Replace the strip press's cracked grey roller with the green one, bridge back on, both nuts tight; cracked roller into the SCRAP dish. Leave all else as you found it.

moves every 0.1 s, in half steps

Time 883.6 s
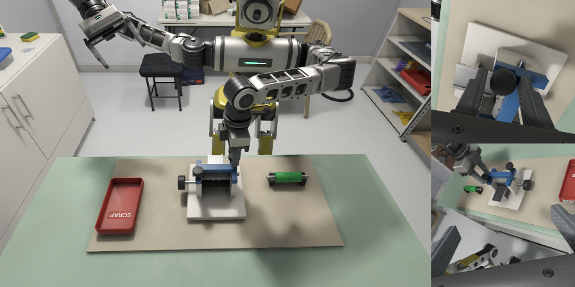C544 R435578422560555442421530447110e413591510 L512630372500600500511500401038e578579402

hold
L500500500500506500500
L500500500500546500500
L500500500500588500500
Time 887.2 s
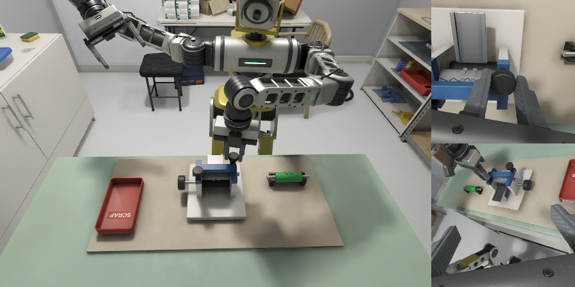C544 R435578422560555442421530447110e413591510 L512630372500600500599500486028e578588399

L500500500500410500500
L500500500500390500500
L500500500500388500500
L500500500500386500500
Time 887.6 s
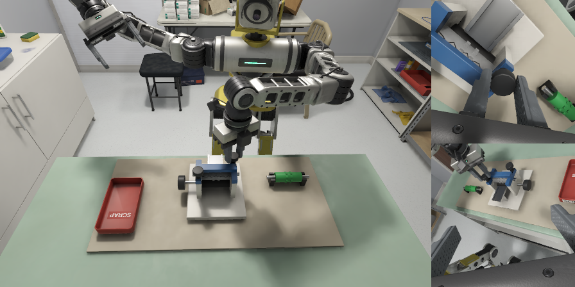C544 R435578422560555442421530447110e413591510 L512630372500600500579500561028e578587400

L500502500500386500500
L500502500500386500500
L500502500500386500500
L500502500500386500500
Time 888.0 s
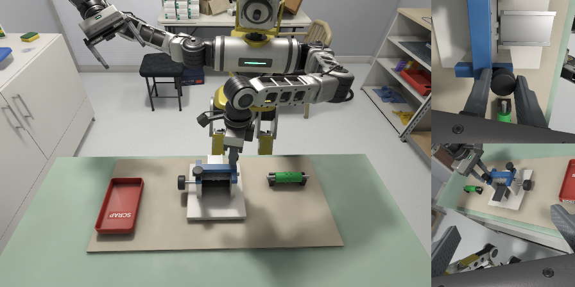C544 R435578422560555442421530447110e413591510 L512630372500600500508500600028e578586400

L500502500500386500500
L500502500500386500500
L500502500500386500500
L500502500500384500500
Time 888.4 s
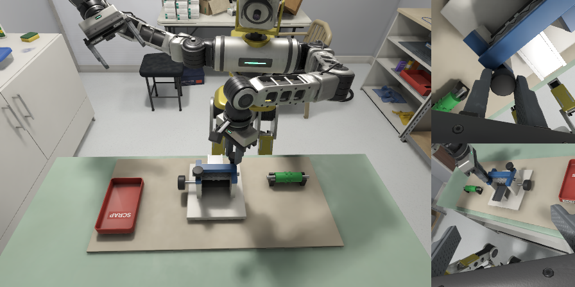C544 R435578422560555442421530447110e413591510 L512630372500600500431500573028e578585400

L500502500500384500500
L500502500500386500500
L500502500500386500500e504488504
L500502500500386500500
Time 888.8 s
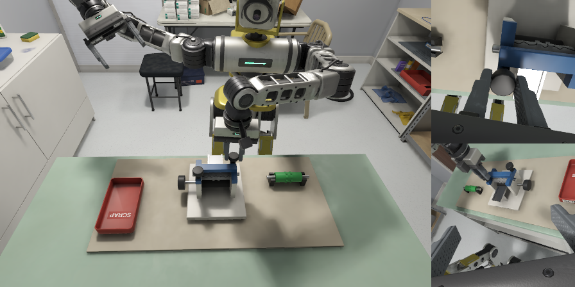C544 R435578422560555442421530447110e413591510 L512630372500600500400500497028e578583400

L500502500500386500500
L500502500500386500500
L500502500500386500500
L500502500500386500500
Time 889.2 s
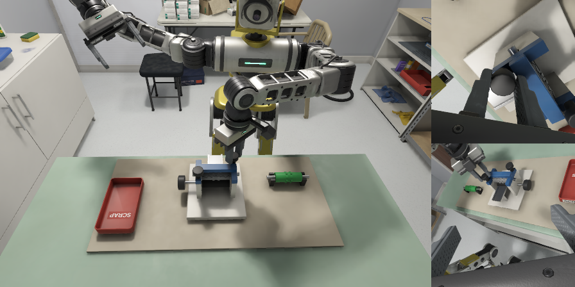C544 R435578422560555442421530447110e413591510 L512630372500600500435500424028e578581401

L499502501500386500500
L499502501500386500500
L500502500500394500500
L500502500500432500500
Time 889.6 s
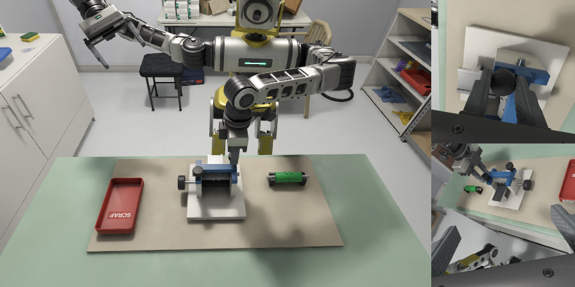C544 R435578422560555442421530447110e413591510 L512630372500600500500500400028e578579402

L500502500500474500500
hold
hold
L500502500500500500510
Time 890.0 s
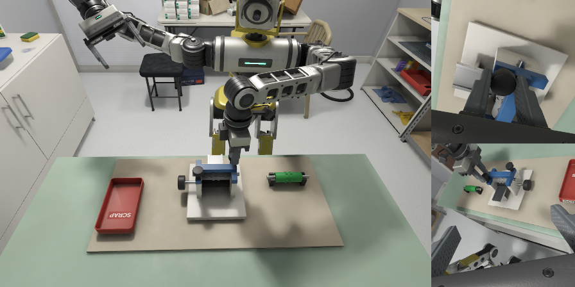C544 R435578422560555442421530447110e413591510 L512630372500600500512500401028e578578402

hold
hold
hold
L499500499500510500500
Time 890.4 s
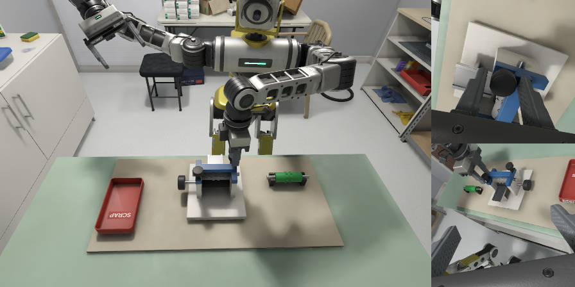C544 R435578422560555442421530447110e413591510 L512630372500600500512500401038e578578402

L499500499500548500500
L499500501500588500500
L500500500500610500500
L500500500500614500500
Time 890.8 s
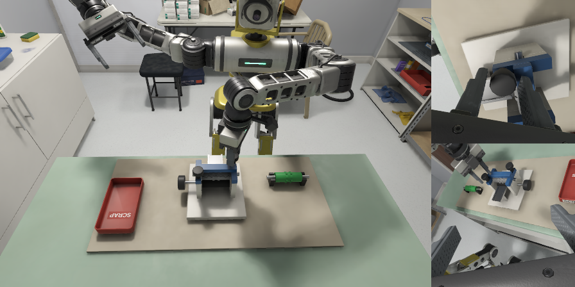C544 R435578422560555442421530447110e413591510 L512630372500600500450500413038e577580401

L500500500499614501500
L501500501500614500500
L500500500500614500500
L499500499500614500500
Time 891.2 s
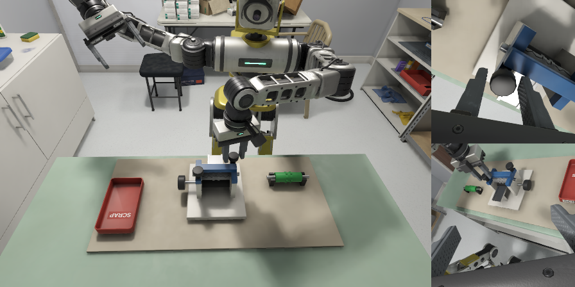C544 R435578422560555442421530447110e413591510 L512630372500600500402500479038e578582401

L500500500500614500500
L500500500500614500500
L500500500500614500500
L500500500499614501500
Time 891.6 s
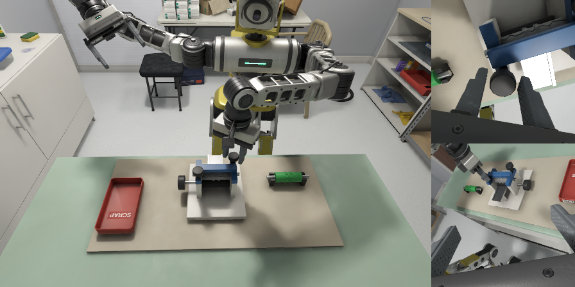C544 R435578422560555442421530447110e413591510 L512630372500600500419500558038e577584400

L500500500499614501500
L500500500500614500500
L500500500500614500500
L500500500500614500500
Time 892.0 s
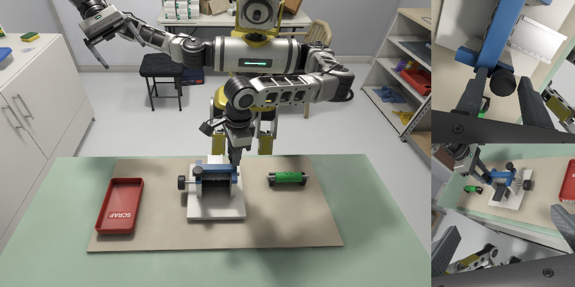C544 R435578422560555442421530447110e413591510 L512630372500600500479500598038e578585400

L500500500500614500500
L500500500500614500500
L500500500500614500500
L500500500500614500500
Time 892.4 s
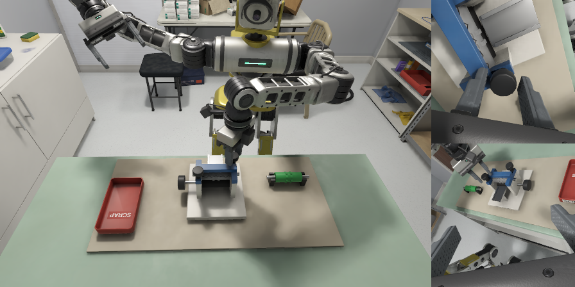C544 R435578422560555442421530447110e413591510 L512630372500600500566500575038e578587400

L500500500500614500500
L500500500500614500500
L500500500500614500500
L500500500500608500500
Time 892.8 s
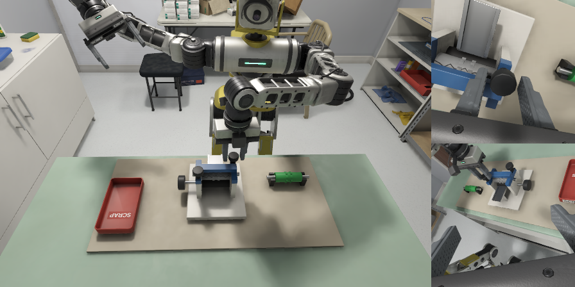C544 R435578422560555442421530447110e413591510 L512630372500600500600500501038e577588400

L500500500500568500500
L500502500500526500500
hold
hold
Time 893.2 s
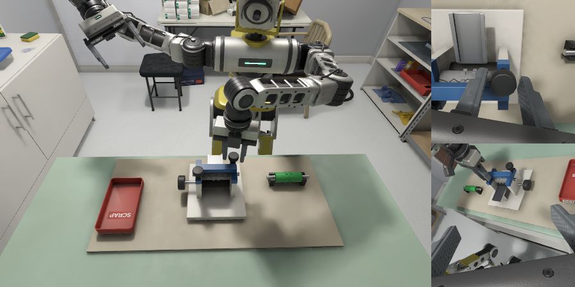C544 R435578422560555442421530447110e413591510 L512630372500600500598500480038e577588399

L500500500500498500462
hold
hold
hold
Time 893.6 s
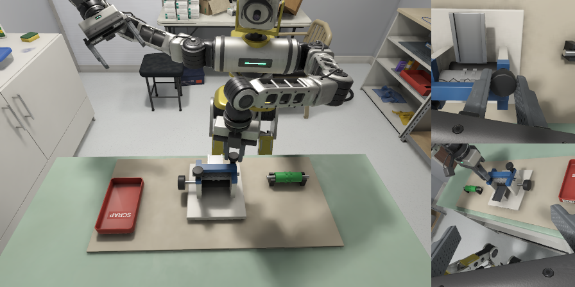C544 R435578422560555442421530447110e413591510 L512630372500600500598500481028e577588399

L500500500500492500500
L500500500500454500500
L500500500500412500500
L500500500500390500500
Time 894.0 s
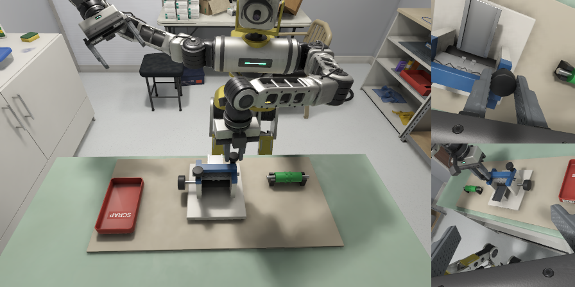C544 R435578422560555442421530447110e413591510 L512630372500600500599500513028e578588399

L500500500500386500500
L500500500500386500500
L500500500500386500500
L500500500500386500500
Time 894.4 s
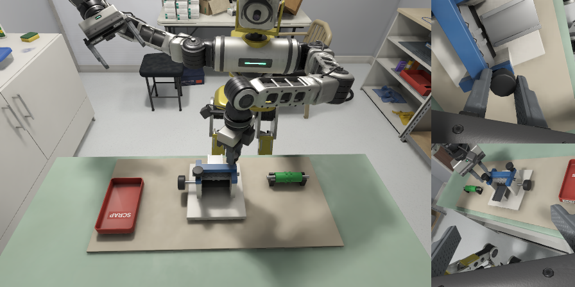C544 R435578422560555442421530447110e413591510 L512630372500600500548500588028e578587400

L500500500500386500500
L500500500500386500500
L500500500500386500500
L500500500500386500500
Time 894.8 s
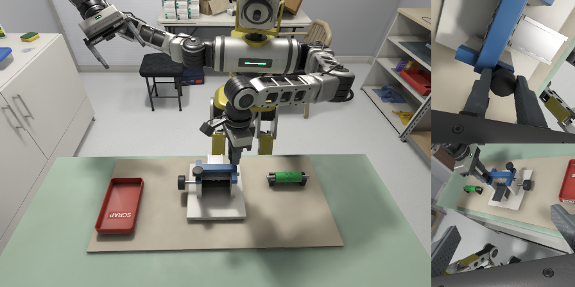C544 R435578422560555442421530447110e413591510 L512630372500600500467500594028e578586400

L500500500500386500500
L500500500500384500500
L500500500500384500500
L500500500500386500500
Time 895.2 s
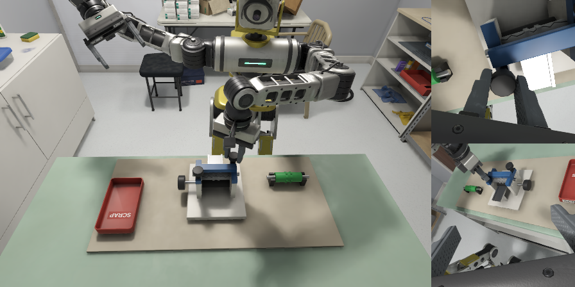C544 R435578422560555442421530447110e413591510 L512630372500600500408500538028e578584400

L500500500500386500500
L500500500500386500500
L500500500501386501500
L500500500500386500500
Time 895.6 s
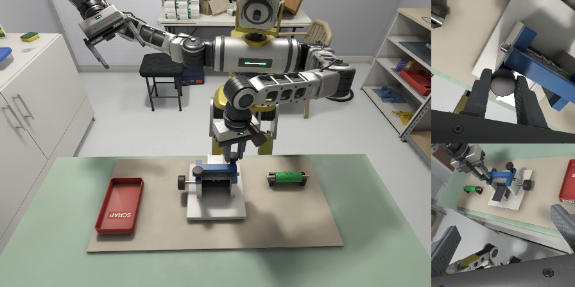C544 R435578422560555442421530447110e413591510 L512630372500600500410500457028e578583401

L500500500500386500500e498484504
L500500500500386500500
L500500500500386500500
L500500500500386500500
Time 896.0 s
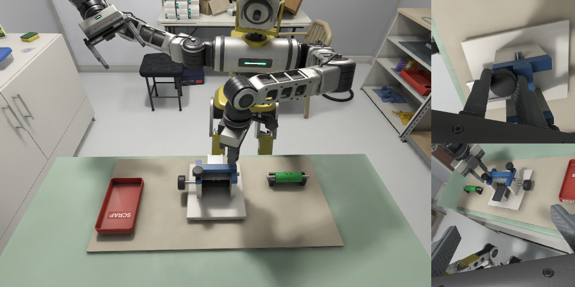C544 R435578422560555442421530447110e413591510 L512630372500600500471500404028e578580401

L500500500500392500500
L500500500500432500500
L500500500500474500500
hold
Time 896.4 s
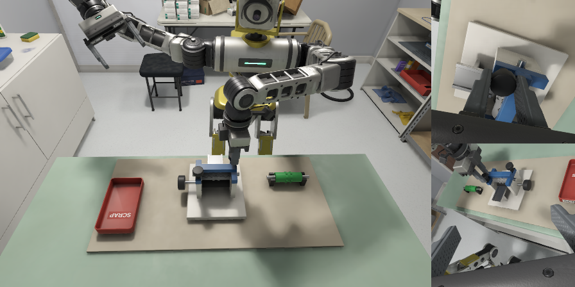C544 R435578422560555442421530447110e413591510 L512630372500600500512500401028e577578402

hold
L500500500500500500510
hold
hold
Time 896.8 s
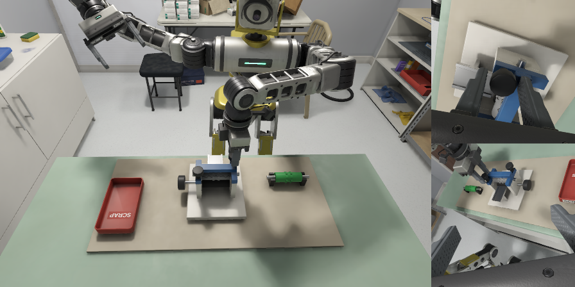C544 R435578422560555442421530447110e413591510 L512630372500600500512500401038e577578402

hold
L500500500500508500500
L500500500500548500500
L500500500500590500500
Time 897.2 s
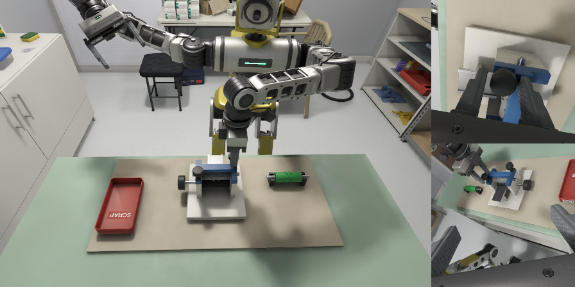C544 R435578422560555442421530447110e413591510 L512630372500600500489500401038e577579402

L500500500500610500500
L500500500500612500500
L500502500500614500500
L500502500500614500500
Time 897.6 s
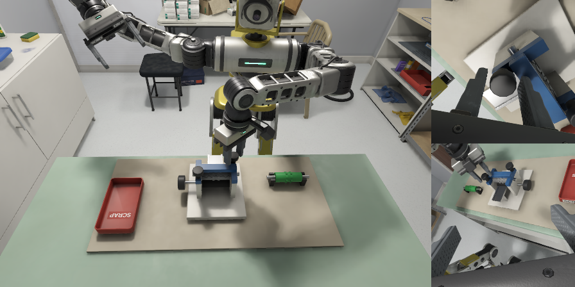C544 R435578422560555442421530447110e413591510 L512630372500600500419500441038e578581401

L500500500500614500500
L500500500500614500500
L500500500500614500500
L500500500499614501500
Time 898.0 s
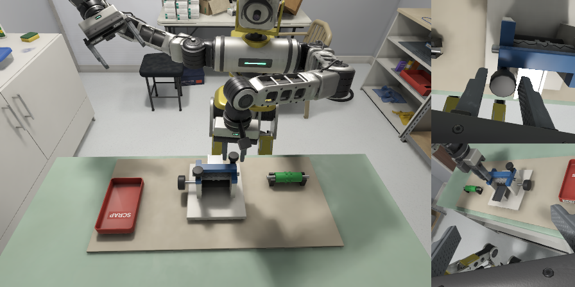C544 R435578422560555442421530447110e413591510 L512630372500600500402500520038e578583400

L500500500500614500500
L500500500500614500500
L500500500500614500500
L500500500500614500500
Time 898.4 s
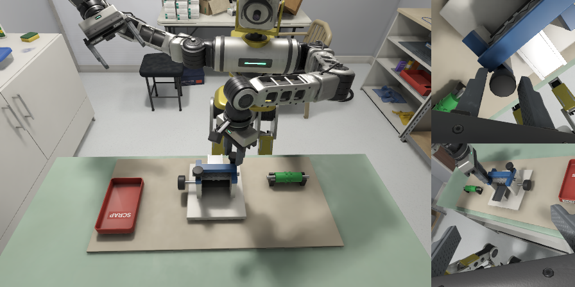C544 R435578422560555442421530447110e413591510 L512630372500600500450500586038e578585400

L500500500500614500500
L500500500500614500500
L500500500500614500500
L500500500500614500500
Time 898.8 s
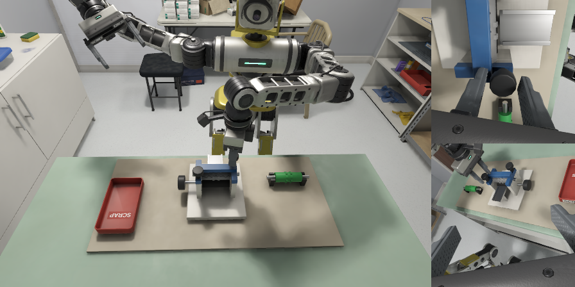C544 R435578422560555442421530447110e413591510 L512630372500600500530500595038e578586400

L500500500500614500500
L500500500500614500500
L500500500500614500500
L500500500500614500500
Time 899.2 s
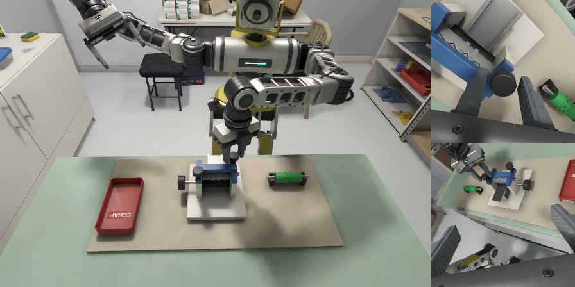C544 R435578422560555442421530447110e413591510 L512630372500600500586500551038e578587400

L500500500500616500500
L500500500500608500500
L500500500500568500500
hold
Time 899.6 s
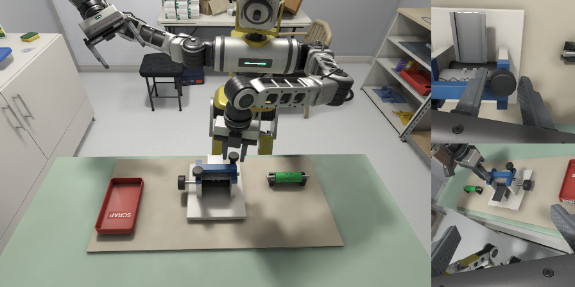C544 R435578422560555442421530447110e413591510 L512630372500600500598500482038e578588399

L500500500500504500500
hold
hold
L500500500500500500462
hold
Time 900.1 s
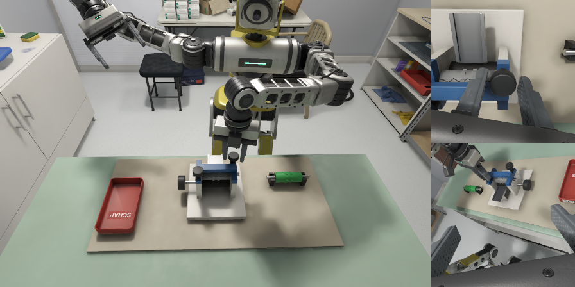C544 R435578422560555442421530447110e413591510 L512630372500600500598500480029e578588399

hold
hold
L500500500500492500500
L500500500500452500500
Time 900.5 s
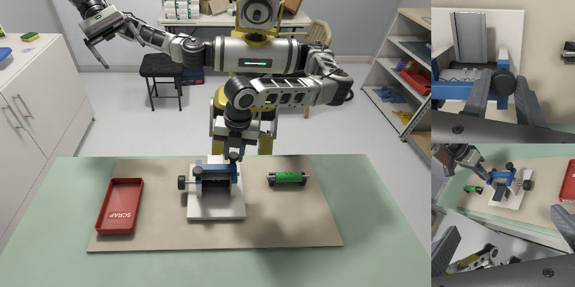C544 R435578422560555442421530447110e413591510 L512630372500600500599500486028e578588399

L500500500500410500500
L500500500500390500500
L500500500500386500500
L500500500500386500500
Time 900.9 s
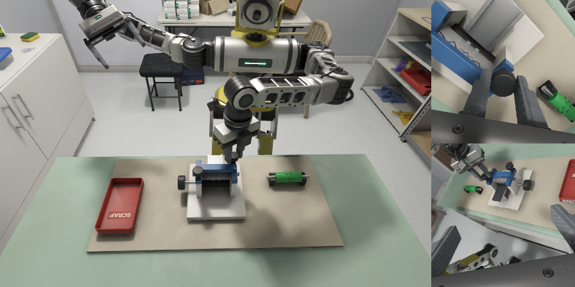C544 R435578422560555442421530447110e413591510 L512630372500600500579500561028e578587400

L500500500500386500500
L500500500500386500500
L500500500500386500500
L500500500500386500500
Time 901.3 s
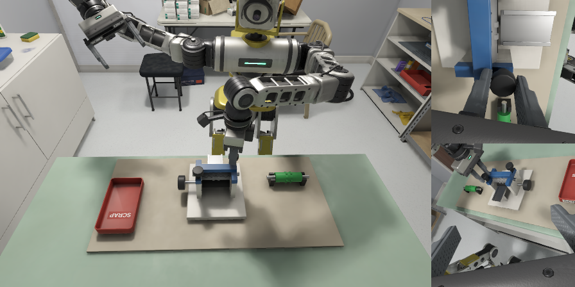C544 R435578422560555442421530447110e413591510 L512630372500600500518500598028e578586400

L500502500500386500500
L500502500500386500500
L500502500500386500500
L500502500500386500500
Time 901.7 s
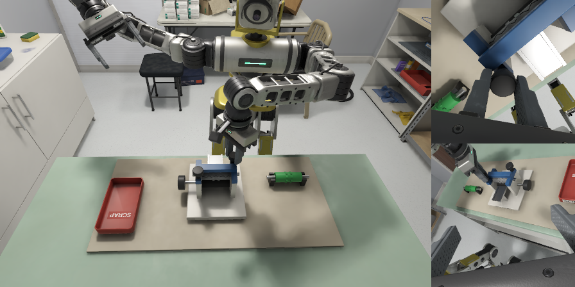C544 R435578422560555442421530447110e413591510 L512630372500600500431500573028e578585400

L500502500500386500500
L500502500500386500500
L500502500500384500500
L500502500500384500500
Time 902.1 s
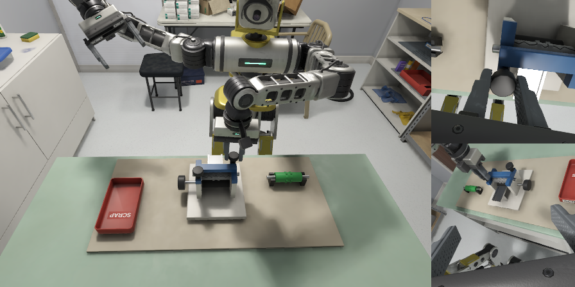C544 R435578422560555442421530447110e413591510 L512630372500600500400500497028e578583400

L500502500500386500500
L500502500500386500500
L500502500500386500500
L500502500500386500500
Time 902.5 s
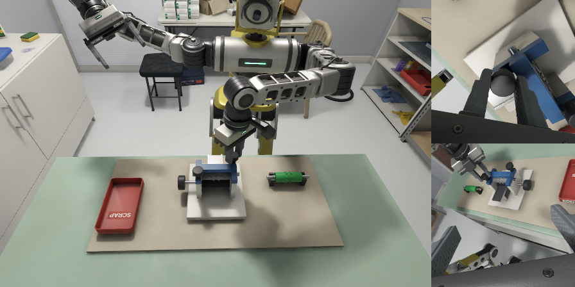C544 R435578422560555442421530447110e413591510 L512630372500600500435500424028e578582401

L500502500500386500500
L500502500500386500500
L500502500500394500500
L500502500500432500500
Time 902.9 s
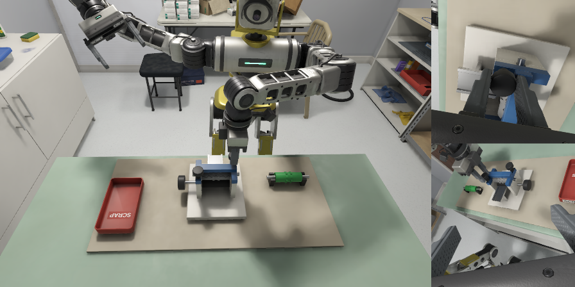C544 R435578422560555442421530447110e413591510 L512630372500600500507500400028e578579401

L500502500500474500500
hold
hold
L500502500500500500510
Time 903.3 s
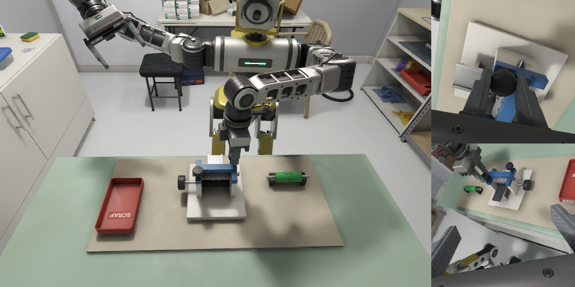C544 R435578422560555442421530447110e413591510 L512630372500600500512500401028e578579402

hold
hold
hold
L500500500500508500500
